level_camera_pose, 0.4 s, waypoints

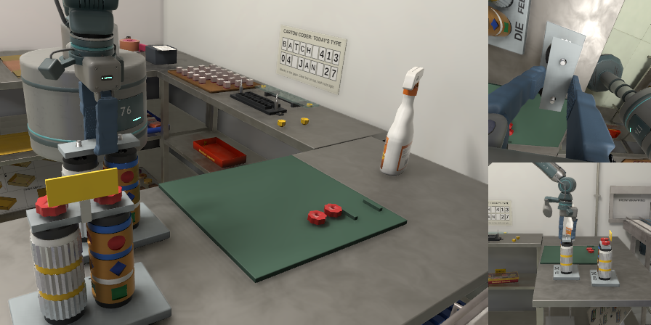R -233 286 712, -6 100 7, -58 -9 81, 41. Camera 477, 3 41 91, 100 -7 0
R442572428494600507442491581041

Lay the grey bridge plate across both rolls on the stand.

R442574428494600507442491581031
